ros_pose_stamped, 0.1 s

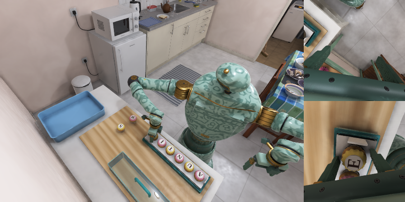R 343 -315 872, 1 0 -100, -100 -5 -1, 72. L 381 243 1023, 0 0 -100, -21 98 0, 110. Base. Camera 860 -144 1770, -64 -25 -72, -41 91 5
right_pose: {position: {x: 0.3432, y: -0.3150, z: 0.8719}, orientation: {x: -0.724, y: 0.690, z: -0.003, w: 0.006}}
right_gripper: {position: 0.0720}
left_pose: {position: {x: 0.3813, y: 0.2427, z: 1.0231}, orientation: {x: 0.103, y: -0.995, z: -0.001, w: 0.000}}
left_gripper: {position: 0.1100}
base: {forward: 0.0000, left: 0.0000, turn_left: 0.000}

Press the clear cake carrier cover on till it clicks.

right_pose: {position: {x: 0.3437, y: -0.3153, z: 0.8928}, orientation: {x: -0.724, y: 0.690, z: -0.001, w: 0.006}}
base: {forward: 0.0001, left: 0.0002, turn_left: 0.000}
